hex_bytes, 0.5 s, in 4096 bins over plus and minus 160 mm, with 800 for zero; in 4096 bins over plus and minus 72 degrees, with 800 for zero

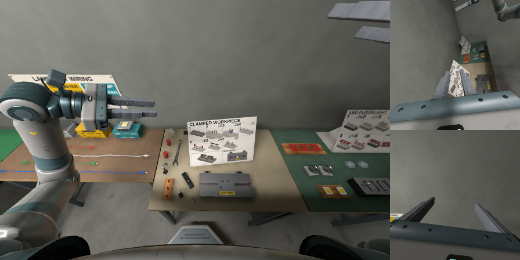R 370 60 391, -27 7 96, 92 32 24, 128. L -138 263 328, 86 35 36, 32 18 -93, 32. Base. Head 0 48. Camera 793, 0 75 67, 100 0 0

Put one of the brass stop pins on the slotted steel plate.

8007FB7FE8008008000002B3A2E90370D75082CC0C800800800800800
